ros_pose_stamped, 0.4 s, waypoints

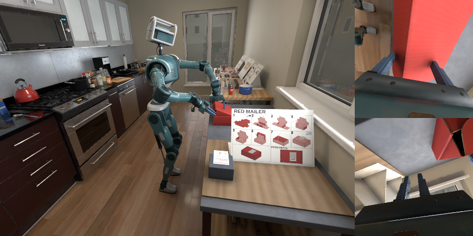R 449 -248 158, 79 7 -61, 2 99 14, 20. L 488 -36 117, 15 -1 -99, 99 -4 15, 91. Base. Camera 415 -1383 648, -19 89 -42, 98 18 -6
right_pose: {position: {x: 0.4495, y: -0.2476, z: 0.1577}, orientation: {x: 0.039, y: 0.896, z: 0.058, w: 0.438}}
right_gripper: {position: 0.0203}
left_pose: {position: {x: 0.4879, y: -0.0355, z: 0.1171}, orientation: {x: 0.719, y: 0.691, z: 0.050, w: 0.054}}
left_gripper: {position: 0.0909}
base: {forward: 0.0000, left: 0.0000, turn_left: 0.000}

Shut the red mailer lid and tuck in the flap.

right_pose: {position: {x: 0.4498, y: -0.2515, z: 0.1586}, orientation: {x: 0.040, y: 0.901, z: 0.059, w: 0.427}}
left_pose: {position: {x: 0.4789, y: -0.0338, z: 0.1054}, orientation: {x: 0.719, y: 0.692, z: 0.044, w: 0.046}}
left_gripper: {position: 0.1096}
base: {forward: 0.0000, left: -0.0002, turn_left: 0.000}
